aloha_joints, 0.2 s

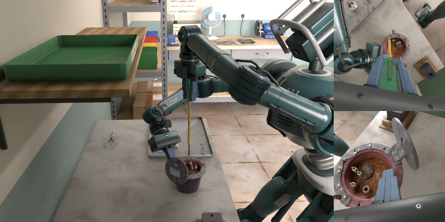R joints 81 15 -91 61 -50 74 -92, 495 39 100, -37 62 -69, 80 59 10, 0. L joints 116 6 -85 72 -67 104 -74, 442 -24 337, -1 -1 -100, -58 82 0, 23. Torso joints 351. Base. Camera 568 956 703, -5 -92 -39, -100 5 -1
[2.018, 0.107, -1.486, 1.257, -1.161, 1.822, -1.299, 0.21, 1.419, 0.264, -1.582, 1.061, -0.865, 1.296, -1.604, 0.00, 0.351, 0.000, 0.000, 0.000]

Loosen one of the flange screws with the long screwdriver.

[2.018, 0.105, -1.487, 1.252, -1.163, 1.822, -1.302, 0.00, 1.415, 0.260, -1.589, 1.054, -0.873, 1.296, -1.604, 0.00, 0.351, 0.000, 0.000, 0.000]
